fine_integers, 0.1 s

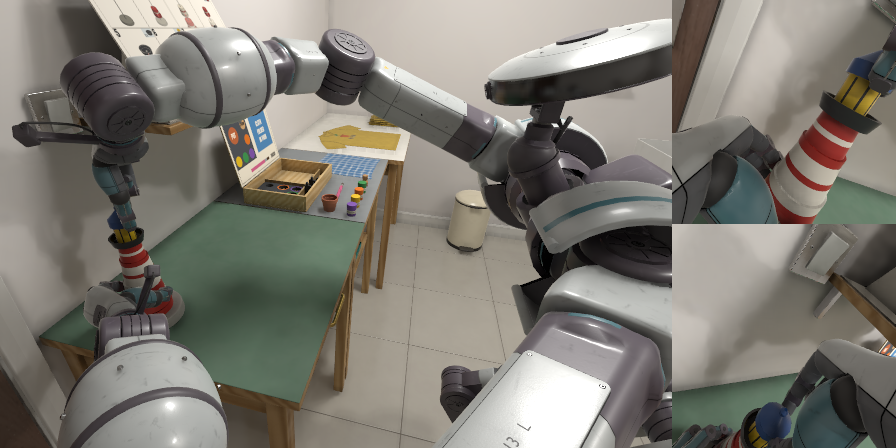R 849 149 1044, 0 0 -100, 69 -72 0, 15, tips 22 34 152, 23 84 154, 9 56 78. L 851 162 871, 15 -86 -49, -99 -16 -2, 65, tips 27 -16 153, 31 -100 154, 6 -103 154. Base. Camera 358 620 1359, 19 -85 -49, -97 -23 3
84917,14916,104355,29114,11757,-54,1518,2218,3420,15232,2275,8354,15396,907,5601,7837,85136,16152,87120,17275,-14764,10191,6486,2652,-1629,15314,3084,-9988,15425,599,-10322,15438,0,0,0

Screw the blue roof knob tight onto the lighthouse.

85302,15109,104214,29453,10744,-93,18,3059,5936,14449,2561,6125,14731,909,5606,7831,85102,15989,85786,17400,-14670,10012,4977,2334,-4305,14900,2915,-7970,15133,562,-9247,15303,2,2,1
